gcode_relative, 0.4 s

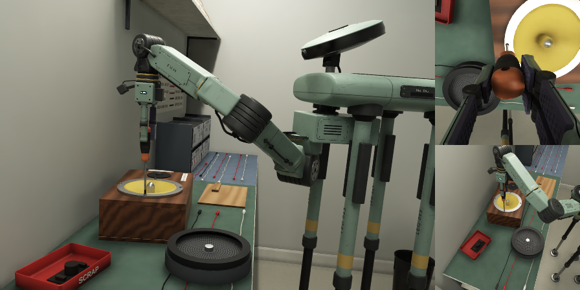R 705 42 316, 0 0 -100, -14 -99 0, 31. Base. Camera 615 1114 462, -11 -98 -15, -99 10 7

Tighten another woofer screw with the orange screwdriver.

G91 G1 X-0.8 Y-2.1 Z-0.1 A-0.4 B0.0 C-48.9 S0.0
